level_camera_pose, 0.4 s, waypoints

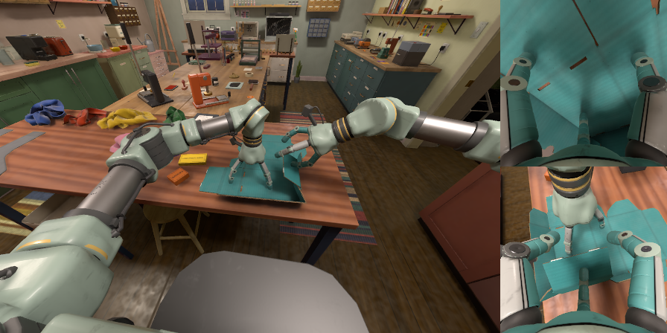R 115 325 415, -71 65 28, 62 39 68, 79, tips 0 -48 147, 41 24 147, -41 24 146. L 7 452 438, 0 100 0, 19 0 98, 142, tips 0 82 147, 71 -41 146, -71 -41 147. Base. Camera 466, 0 68 73, 100 0 0
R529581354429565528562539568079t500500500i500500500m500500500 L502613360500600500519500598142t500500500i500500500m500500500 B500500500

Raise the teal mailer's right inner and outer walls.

R536573354446577535581536546079i501500500m501499500 L502615359499600500519500598133t500497502i496505503m503500500
